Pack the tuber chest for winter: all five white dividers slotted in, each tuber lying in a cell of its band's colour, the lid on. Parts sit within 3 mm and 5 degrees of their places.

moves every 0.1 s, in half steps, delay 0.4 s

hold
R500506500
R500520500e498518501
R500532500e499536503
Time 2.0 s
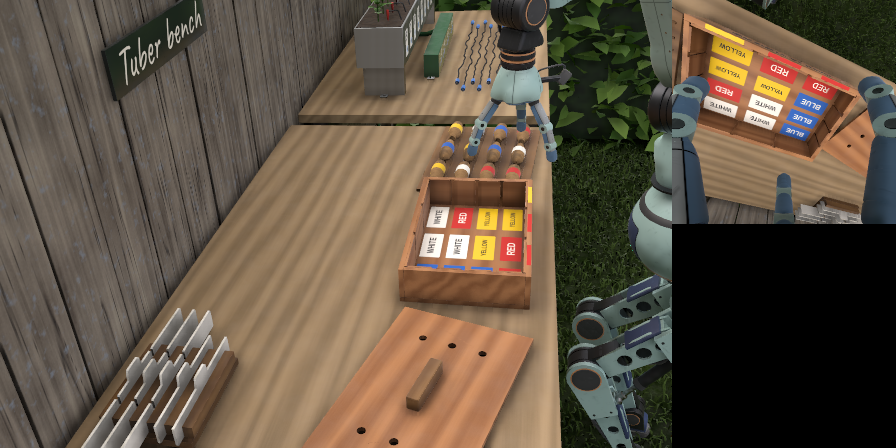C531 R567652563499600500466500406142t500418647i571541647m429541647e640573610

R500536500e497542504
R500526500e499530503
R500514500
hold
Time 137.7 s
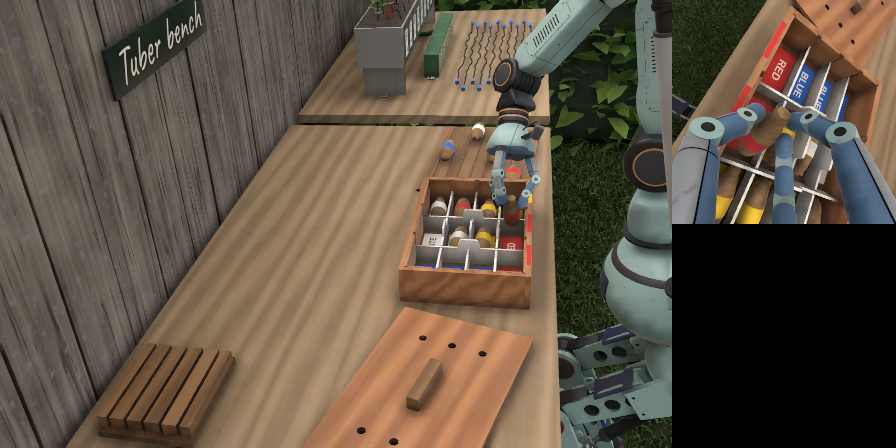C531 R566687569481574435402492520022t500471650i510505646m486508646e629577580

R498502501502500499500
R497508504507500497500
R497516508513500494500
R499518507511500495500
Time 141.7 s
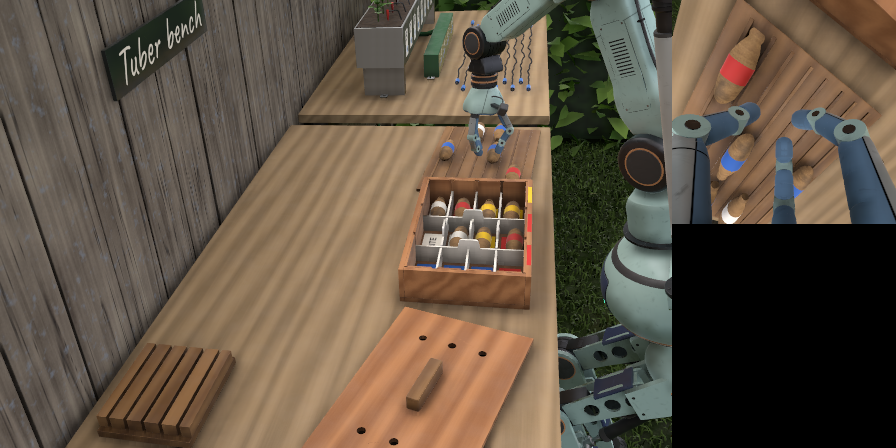C531 R568694651499600491402501520033t500466646i515508646m481511646e612584598

R501516610522500494500
R502516598518500496500
R500516571
R499514540
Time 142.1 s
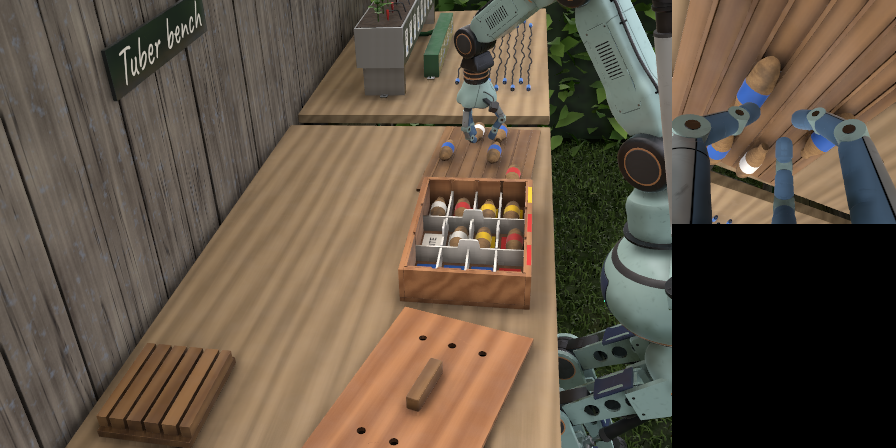C531 R569697681506599514402503521033t500466646i515508646m481511646e606591611

R500510518
hold
hold
hold
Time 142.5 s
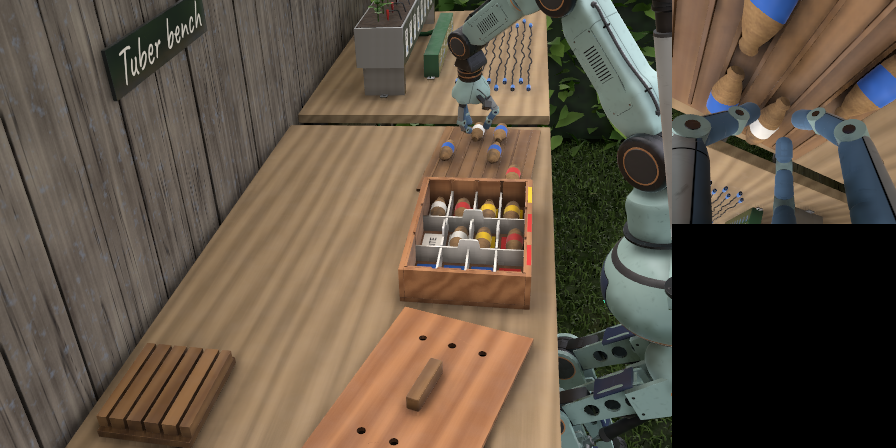C531 R570700698508597523402503521033t500466646i515508646m481511646e603596618

R499516498503498501500
R498530496
R501532497
R504526498500498500500
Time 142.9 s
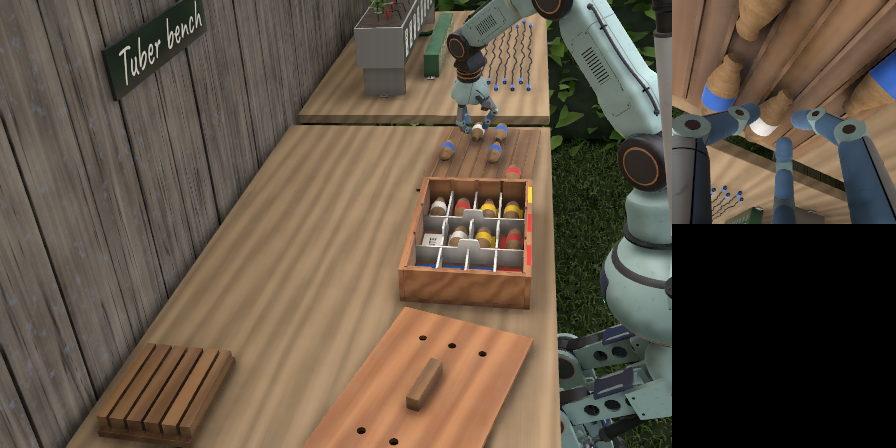C531 R570701701508597523402503521033t500466646i515508646m481511646e602597620

R504514500
R502504499
hold
hold
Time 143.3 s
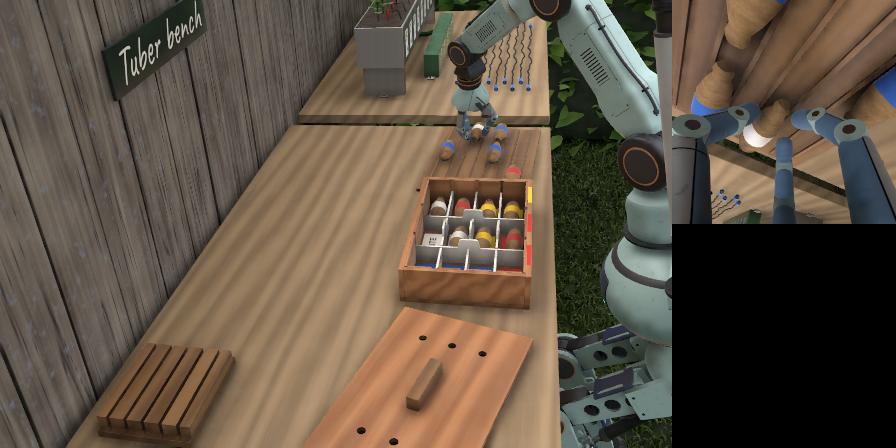C531 R569706700508597525402502521033t500466646i515508646m481511646e601598621

Rt500508500i495498500m504498500
Rt500507501
Rt500507501i496498500
Rt500506502i497498500m503497500
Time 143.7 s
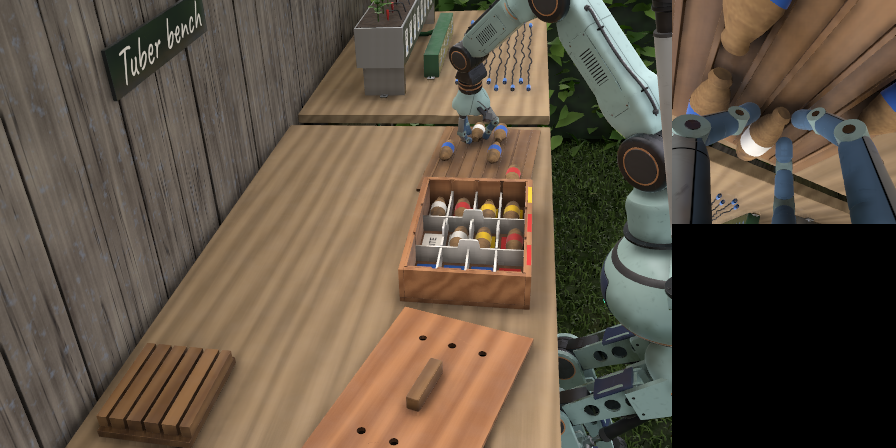C531 R570708700507597525402502520033t500466646i515508646m481511646e601599621

Rt500506502i495496500m503496500
Rt500508501i495495499m504495499
Rt500513497i494493497m504494498
Rt500518493i494492495m504494497
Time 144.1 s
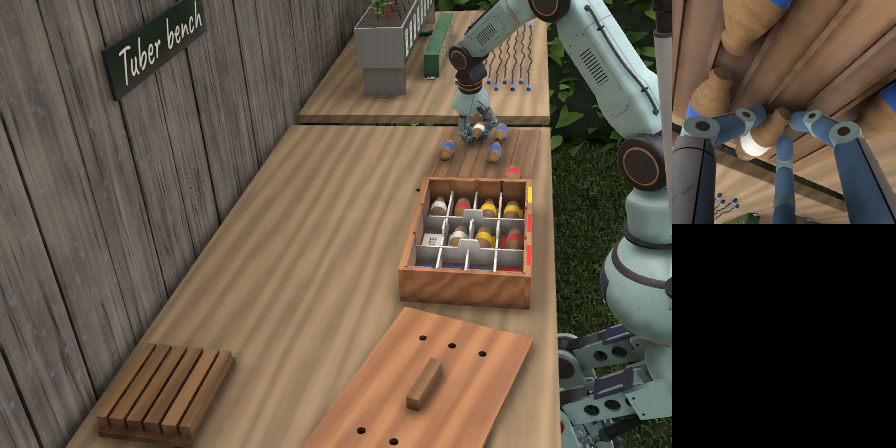C531 R570708700507597525402502520025t500472648i512508647m484510647e601599621

Rt500519493i496492496
hold
hold
R497488495
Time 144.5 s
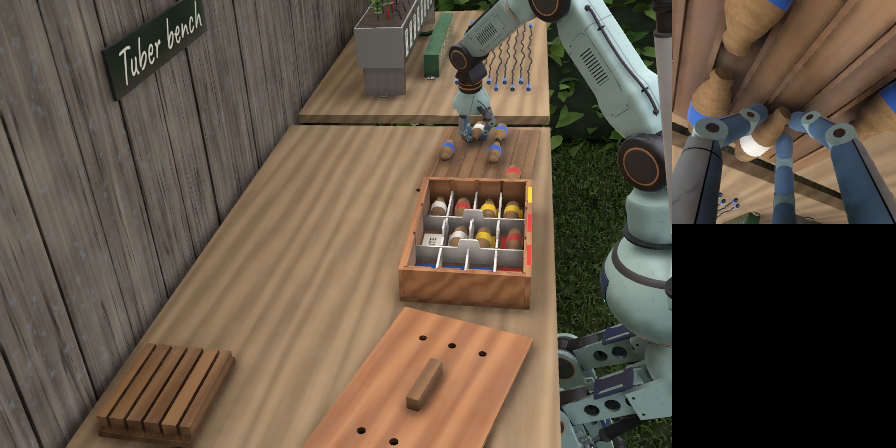C531 R570708700508597525402503520022t500473650i510508648m485509647e601599621

R493474481502496499500
R485466450505482497500
R476464421510466498500
R474470413513454494500
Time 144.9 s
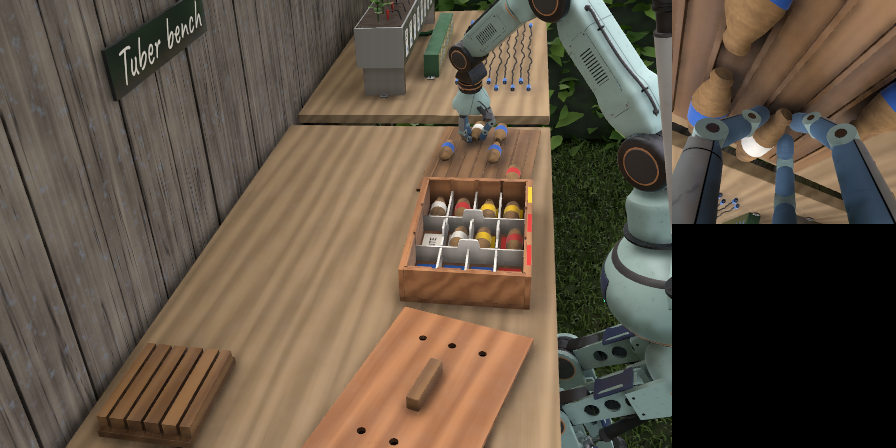C531 R570707700508597525402503520022t500475650i510509648m485510647e601599621

R478478420515446491500
R479482423515442489500
R480482425514442487500
R478482426515442484500
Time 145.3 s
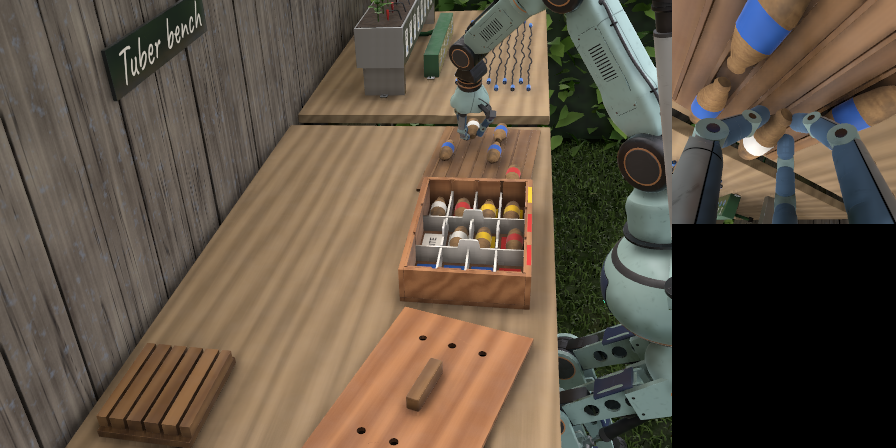C531 R566700687504595531400504502022t500475649i510509648m485511647e604592611

R478482426514444482500
R478482426513444481500
R478482426512444479500
R478482426511444477500
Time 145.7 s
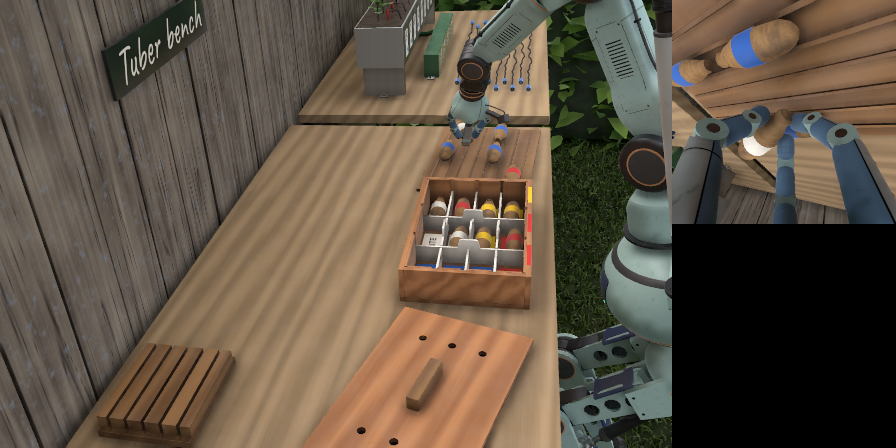C531 R560695668495590544412517455022t500476649i511509648m485511647e612583594

R478482426510446475500
R478482426510446473500
R477482427511448471500
R477482427510448469500
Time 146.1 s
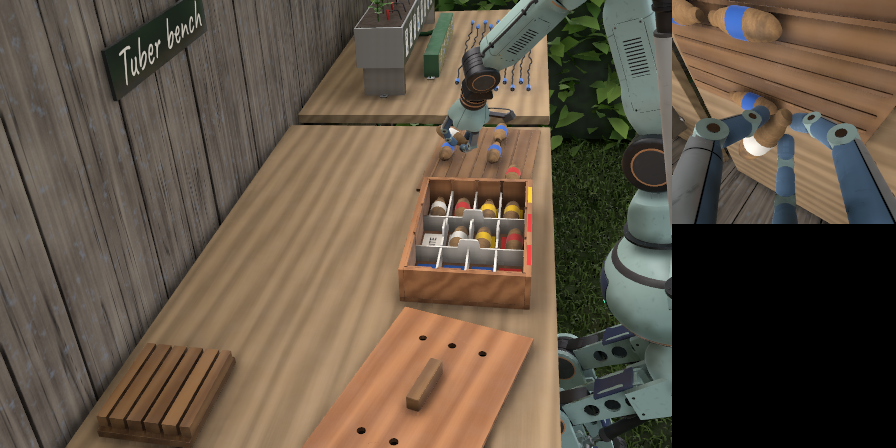C531 R555691652489586550443535426022t500476649i511509648m485511647e618580586

R477482427507450468500
R477482427506450466500
R477482427507450463500
R477482427506452462500
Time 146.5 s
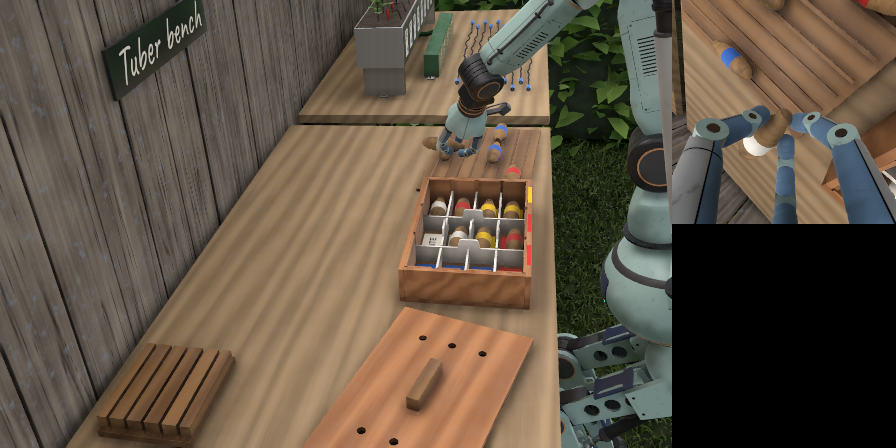C531 R551687637488585552480549415022t500476649i511509648m485511647e622578583

R477480427506454462500
R477482427505456460500
R476482425506456457500
R476482425505458455500
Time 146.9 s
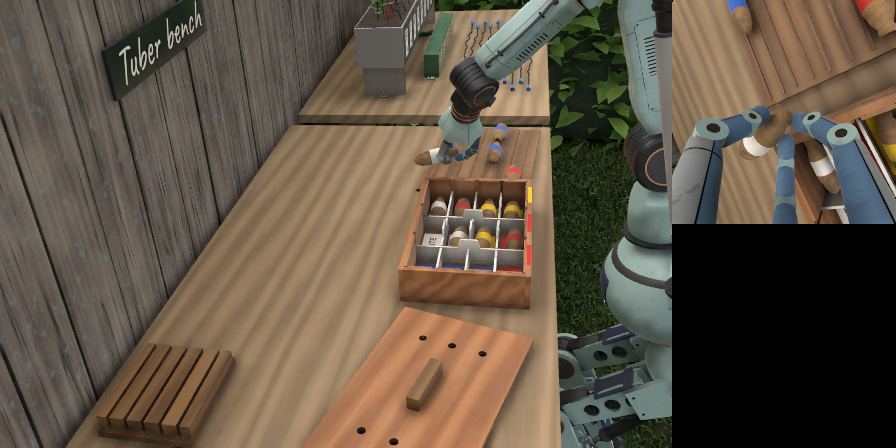C531 R546683621490584553527554420022t500476649i511509648m485511647e623578582

R476482425505458454500
R475482428503460454500
R474482426504462452500
R474488422504464452500
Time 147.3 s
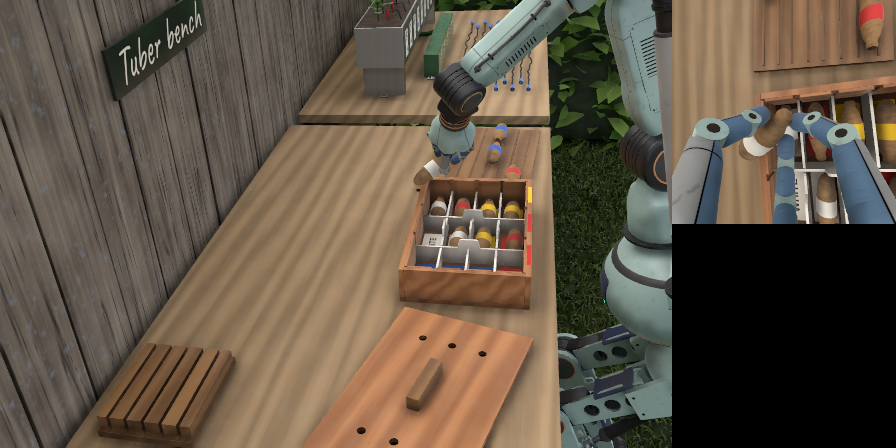C531 R541679604498583556567542439022t500476649i511509648m485511647e616580581

R472502418502468453500
R476538430503478463500
R482572449501486479500
R492570473500494491500
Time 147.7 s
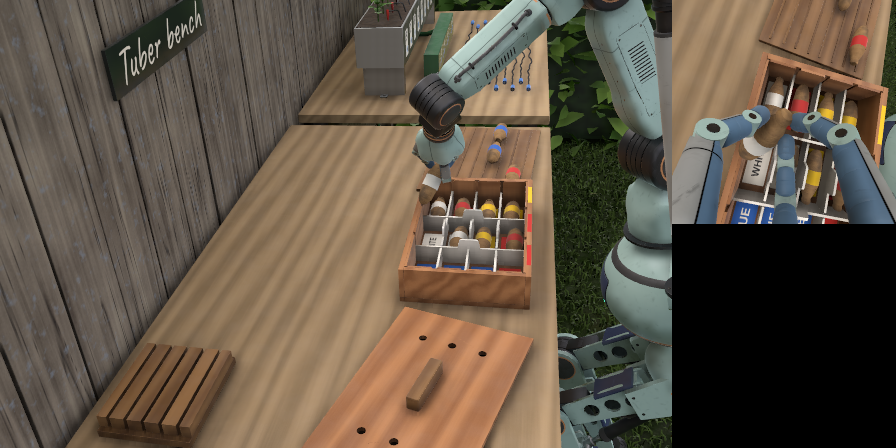C531 R536675588511579560592514465022t500476649i511509648m485511647e604584576

R498548492
R501522502
R501506502
hold
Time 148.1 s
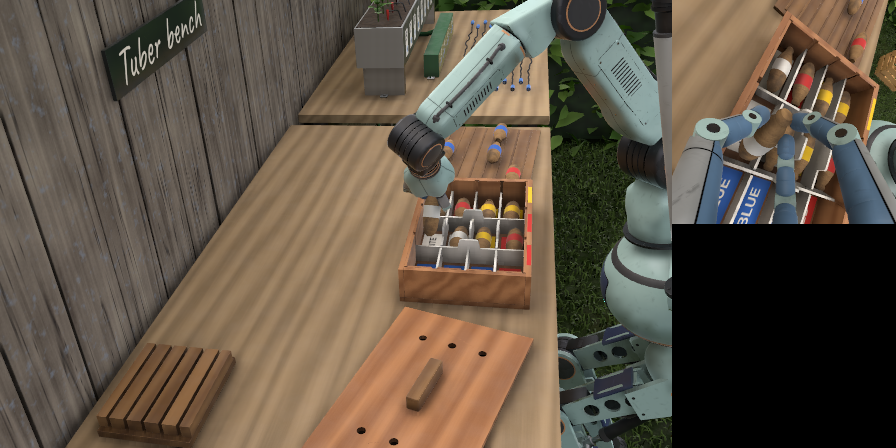C531 R532686574520574564598492480022t500476649i511509648m485511647e587594565

hold
R497508493500498500500
R494516487500496500500
R495520489
R497516495
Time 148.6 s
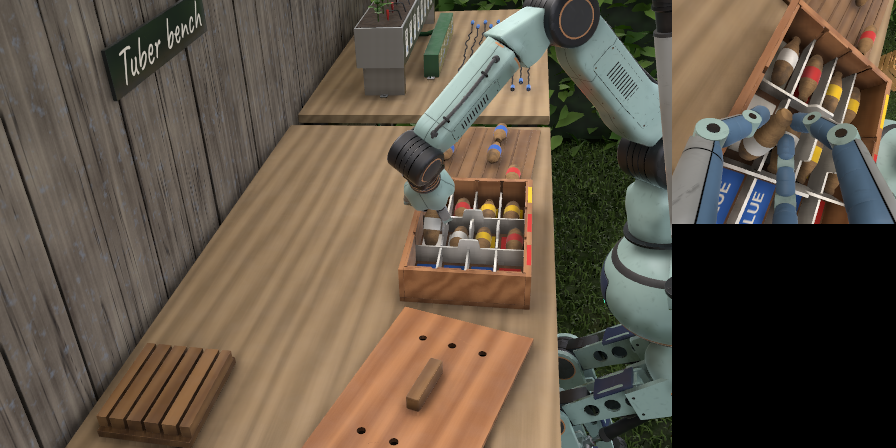C531 R532689574520574564598492479022t500476649i511509648m485511647e586595565

R500508500
R500502500
hold
R500500500
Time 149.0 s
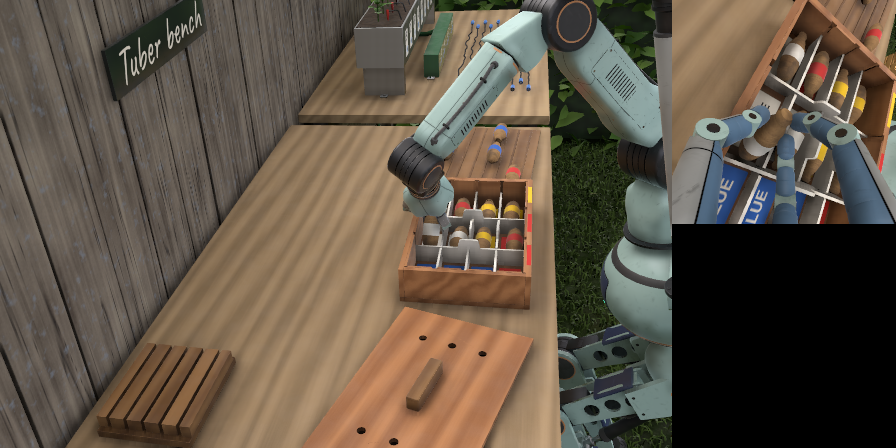C531 R531693572519574564598492481022t500476649i511509648m485511647e584597563

Rt500492499i502501500m498501500
Rt500494498i504502500m496502500
Rt500495498i505503500m495503500
Rt500493498i503501500m497501500
Rt500493500i501499500m500499500
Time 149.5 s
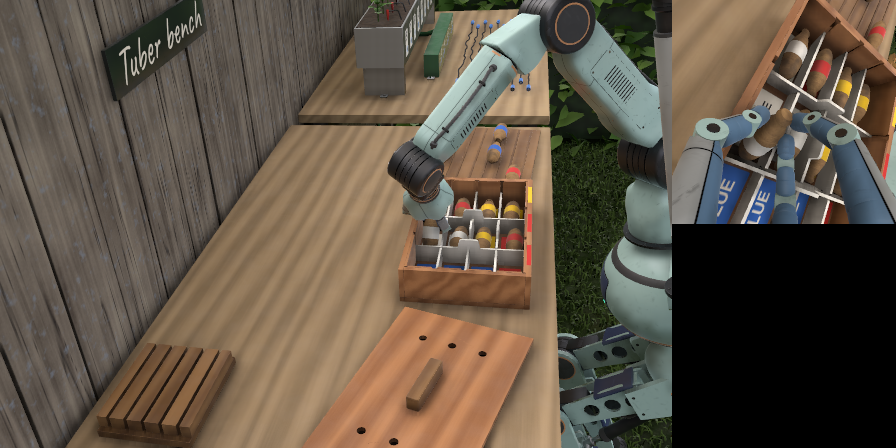C531 R531693572519574564598492481022t500476649i511509648m485511647e584597563

Rt500496500i500498499m501498500
Rt500501500
hold
hold
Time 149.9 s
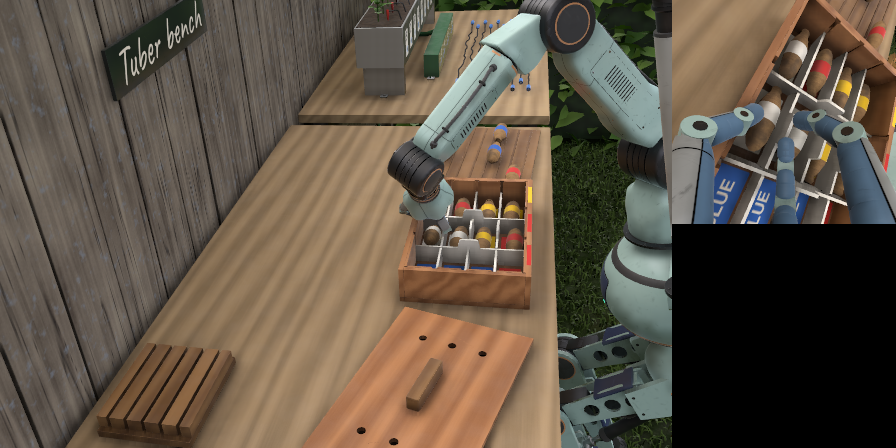C531 R531693572518574564598492481034t500467647i515511648m481513647e584597563

Rm500499500
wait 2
R506492508
R513484518502506499500
R524484533508526498500
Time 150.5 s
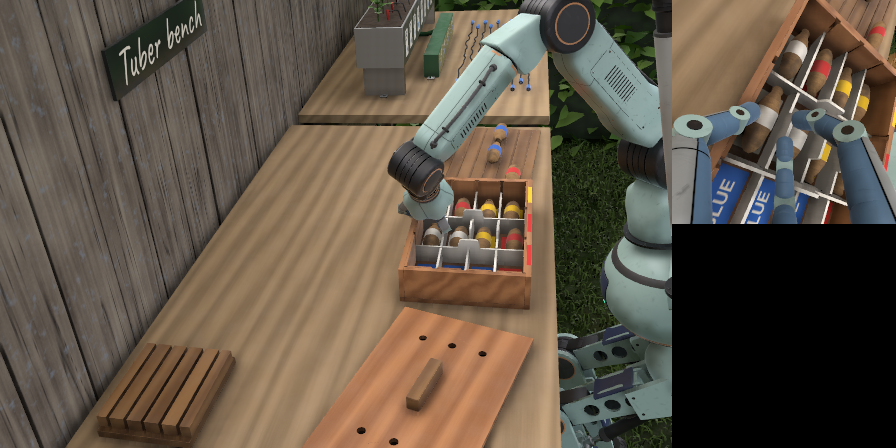C531 R531693572518574564598492481032t500466647i515509647m482511647e584597563

R530490541514544498500
R528496540516554497500
R524498537517556499500
R523500535520556500500
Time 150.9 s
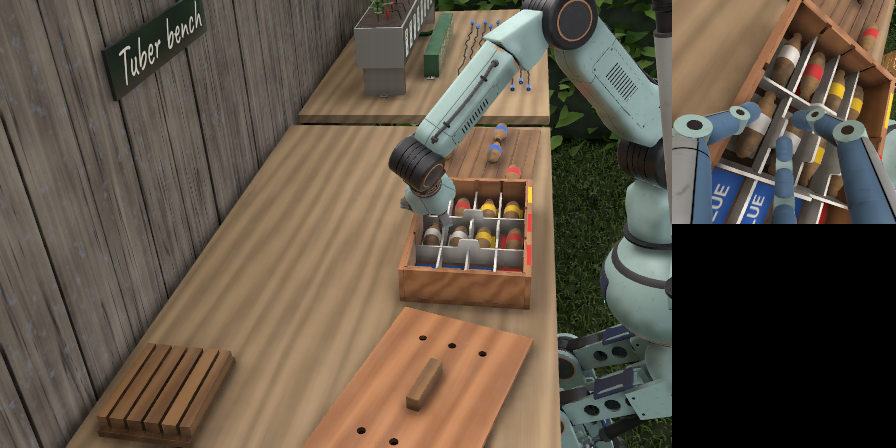C531 R533691575522574564597492476032t500466647i515509647m482511647e585596565

R523500535521556501500
R523500535521556503500
R523500535520554506500
R526498536521554508500
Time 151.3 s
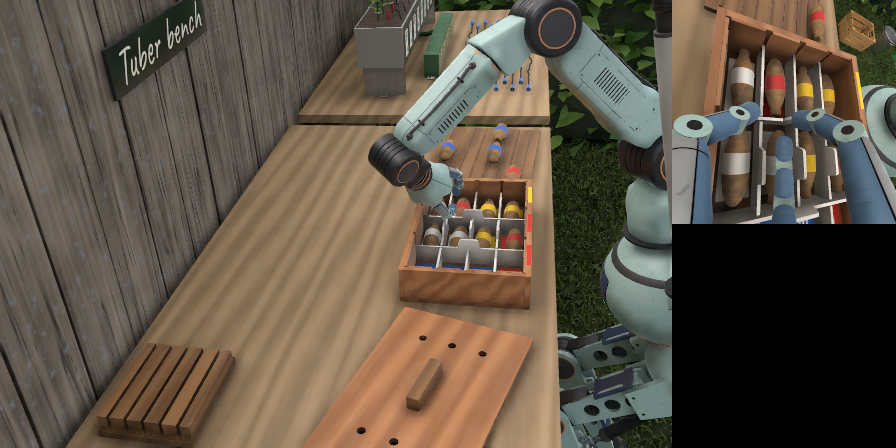C531 R541690584551565557576498435032t500466647i515509647m482511647e578601569

R526498536522552509500
R526498536523552511500
R526498536524552513500
R526498536523552516500
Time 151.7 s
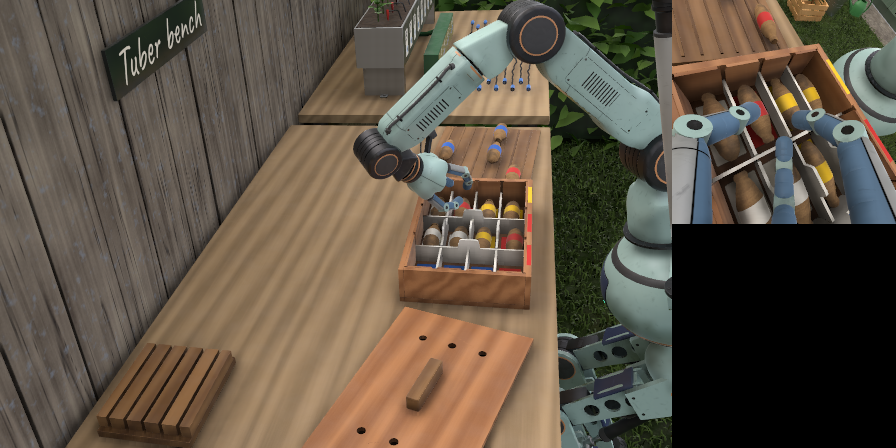C531 R546690591568560543547511412032t500466647i515509647m482511647e575603574

R528500536523550516500
R528498536524550518500
R528498536525550519500
R528496536525548521500
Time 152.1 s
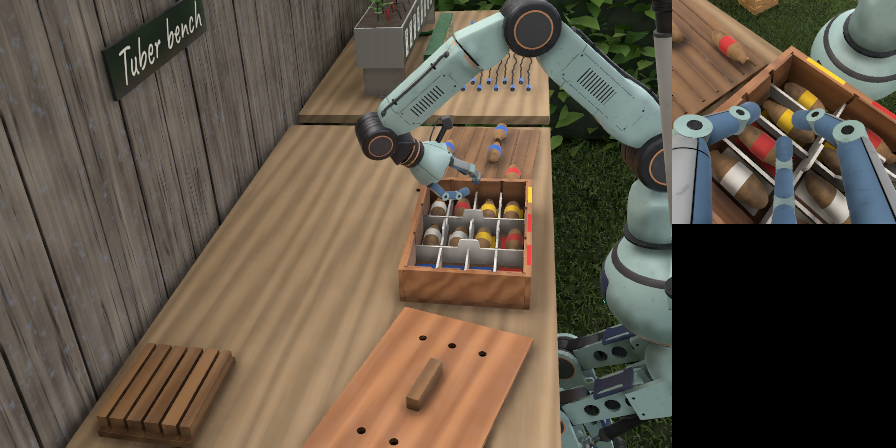C531 R553689599576562522502532405032t500466647i515509647m482511647e578602584

R530496535526546523500
R530496535527546525500
R530498535527546525500
R530498535528544527500
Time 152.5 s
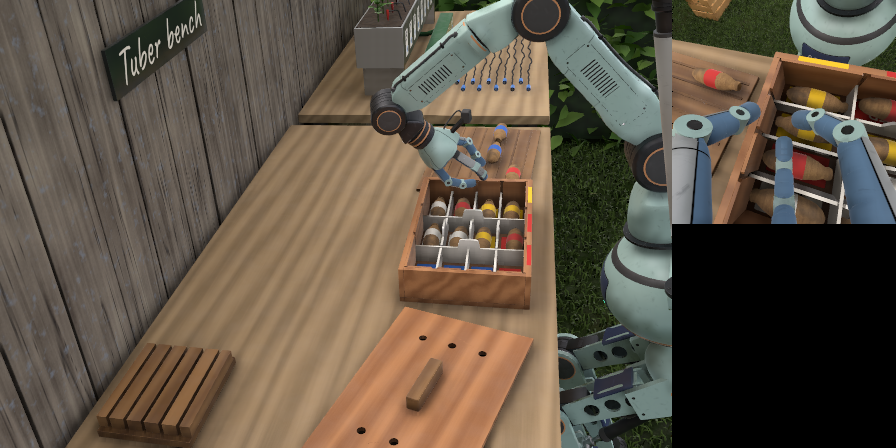C531 R558689606572569507466544417032t500466647i515509647m482511647e583598589

R529496533529542528500
R531496532530540530500
R531498532530540530500
R529500533529538533500
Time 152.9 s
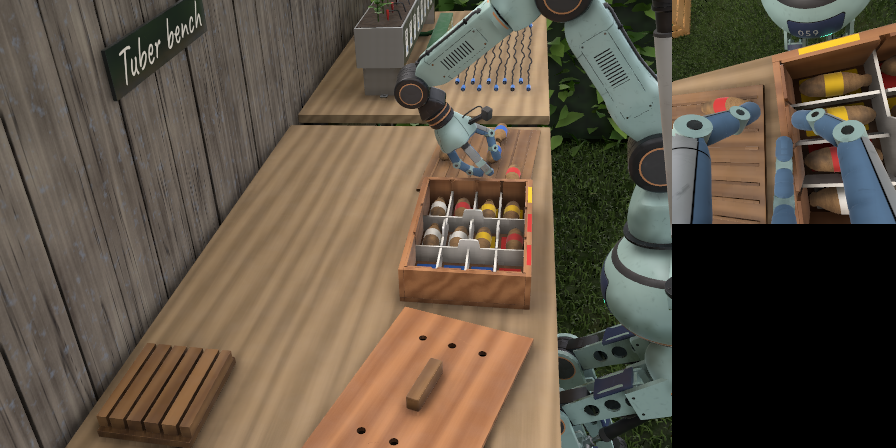C531 R564689614559581499432549446032t500466647i515509647m482511647e595590592

R529500533530538535500
R530506530530536535500
R530514530531532534500
R531534532527528529500
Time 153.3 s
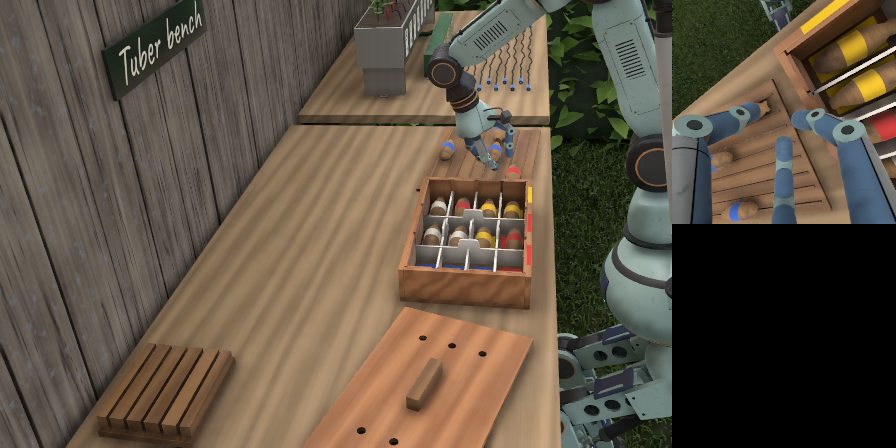C531 R570689621538592503410538481032t500466647i515509647m482511647e610583589

R527552529520520524500
R515552517511510515500
R504538505
R500522500502500499500
